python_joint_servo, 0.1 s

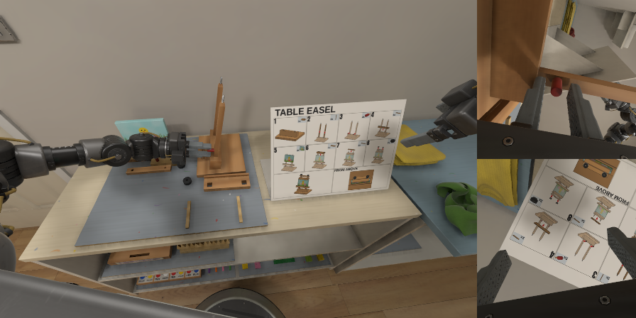R joints 146 53 -123 123 -70 2 107, 531 -360 1054, 57 0 -82, -63 64 -44, 110. L joints 74 58 -101 100 3 31 -21, 562 189 861, 26 -95 -18, 5 -17 98, 26. Torso joints 605. Camera 130 12 1300, 68 11 -73, 15 -99 0
right.servo_j([2.544, 0.923, -2.149, 2.149, -1.216, 0.027, 1.868])
right.gripper.move(0.110)
left.servo_j([1.290, 1.015, -1.767, 1.738, 0.057, 0.543, -0.372])
left.gripper.move(0.026)
torso.move(0.605)

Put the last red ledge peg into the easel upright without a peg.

right.servo_j([2.543, 0.925, -2.150, 2.148, -1.216, 0.027, 1.866])
left.servo_j([1.368, 1.080, -1.788, 1.744, -0.041, 0.611, -0.412])
